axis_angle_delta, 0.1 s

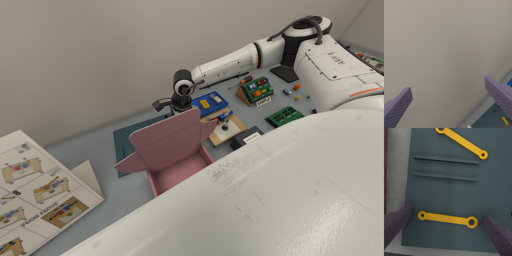R 437 -139 23, 3 17 -98, 99 -16 0, 126. L 407 295 513, 77 -58 -28, -63 -77 -13, 128. Base. Head -30 54. Camera 133 -37 509, 50 -30 -81, -51 -86 0

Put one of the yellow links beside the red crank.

right position: 0.0 0.0 -0.2; rotation: -0.01 -1.00 -0.02 0.1; gripper: 8.6
left position: 0.0 0.0 0.0
base: 0.0 0.0 0.0
